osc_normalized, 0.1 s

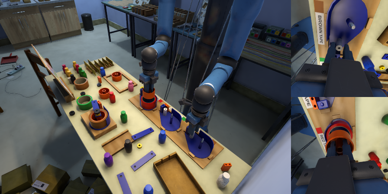R 365 -25 107, 0 -1 -100, 100 0 0, 20. L 347 292 57, 0 0 -100, 100 -6 0, 24. Base. Camera 829 532 694, -47 -59 -66, -78 62 0

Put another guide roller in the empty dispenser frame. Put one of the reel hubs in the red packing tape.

[0.000, 0.002, -0.045, 0.000, 0.000, 0.000, 1.00, 0.000, 0.046, 0.065, 0.000, -0.001, -0.047, 0.50, 0.000, 0.000, 0.000]
